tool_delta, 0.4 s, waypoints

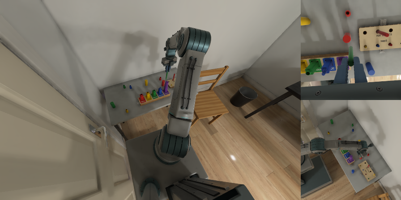R 146 575 702, 0 100 0, 92 0 39, 11. Base. Head -19 55. Camera 775, 0 82 57, 100 0 0

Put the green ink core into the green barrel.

R424349481500500500498 B500500500
